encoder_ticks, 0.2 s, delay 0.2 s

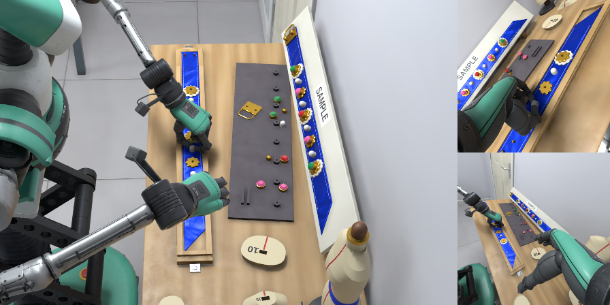R joints 74 97 -53 123 128 -61 -7, 388 -242 278, -20 37 -91, 80 60 6, 96, tips 15 -12 123, 21 106 124, 4 106 125, -13 107 122, -28 104 102. L joints 64 72 -85 131 35 -47 47, 405 155 17, 1 0 -100, -87 50 -1, 3, tips 18 -34 105, 18 -59 107, 7 -45 63, -10 -43 56, -22 -41 51. Torso joints 207. Base. Camera 393 -1116 1305, 6 70 -71, 100 -6 2
2892,3148,1441,3452,3502,1357,1973,96,15,-12,123,21,106,124,4,106,125,-13,107,122,-28,104,102,2773,2863,1078,3544,2441,1518,2578,3,18,-34,105,18,-59,107,7,-45,63,-10,-43,56,-22,-41,51,207,0,0,2048

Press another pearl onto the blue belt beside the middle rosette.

2894,3148,1443,3451,3503,1354,1975,96,15,-12,123,21,106,124,4,106,125,-13,107,122,-28,104,102,2777,2863,1082,3549,2455,1504,2573,0,21,-61,87,24,-32,87,7,-45,63,-10,-43,56,-22,-41,51,206,0,0,2047
